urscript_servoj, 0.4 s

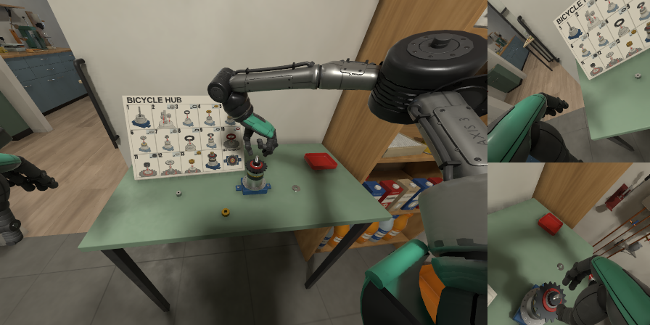R joints 128 36 -121 90 96 -111 149, 509 -268 166, -1 -1 -100, -28 -96 1, 30, tips 15 24 124, 24 69 125, 6 69 125, -10 40 66, -21 39 59. L joints 59 58 -30 132 58 -101 51, 451 213 194, 0 0 -100, -100 0 0, 96, tips 15 12 123, 21 -106 124, 4 -106 125, -13 -107 122, -28 -104 102. Torso joints 233. Base. Camera 144 -37 448, 71 -36 -61, -41 -91 6
servoj([2.2330, 0.6244, -2.1190, 1.5642, 1.6766, -1.9435, 2.5987]) # right
rq_move(175) # right
set_thumb([0.015, 0.024, 0.124]) # right
set_index([0.024, 0.069, 0.125]) # right
set_middle([0.006, 0.069, 0.125]) # right
set_ring([-0.010, 0.040, 0.066]) # right
set_little([-0.021, 0.039, 0.059]) # right
servoj([1.0298, 1.0192, -0.5201, 2.2966, 1.0200, -1.7648, 0.8819]) # left
rq_move(0) # left
set_thumb([0.015, 0.012, 0.123]) # left
set_index([0.021, -0.106, 0.124]) # left
set_middle([0.004, -0.106, 0.125]) # left
set_ring([-0.013, -0.107, 0.122]) # left
set_little([-0.028, -0.104, 0.102]) # left
set_torso([0.233])
set_base([0.000, 0.000, 0.0000])

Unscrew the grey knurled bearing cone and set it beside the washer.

servoj([2.1865, 0.6126, -2.1157, 1.5152, 1.7070, -1.9420, 2.6807]) # right
rq_move(168) # right
set_thumb([0.015, 0.023, 0.124]) # right
set_index([0.024, 0.070, 0.125]) # right
set_middle([0.006, 0.070, 0.125]) # right
set_little([-0.021, 0.039, 0.060]) # right
servoj([1.0312, 1.0166, -0.5219, 2.2936, 1.0188, -1.7649, 0.8808]) # left
set_base([0.000, 0.000, 0.0002])
